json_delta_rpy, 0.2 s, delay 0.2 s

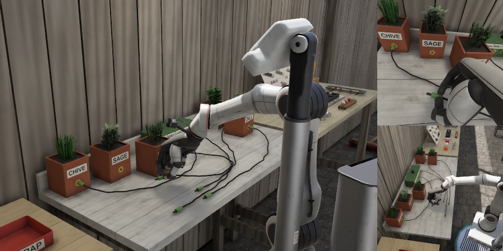R 567 122 908, -10 41 -91, 99 -6 -13, 0, tips 25 49 155, 26 77 157, 9 64 89, -15 61 80, -31 59 72. Base. Camera -609 769 1573, 80 -51 -33, -54 -84 0

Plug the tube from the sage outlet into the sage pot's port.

{"arm": {"position": {"x": 13.5, "y": 5.8, "z": 2.0}, "rotation": {"roll": -1.4, "pitch": 0.3, "yaw": -7.3}}}
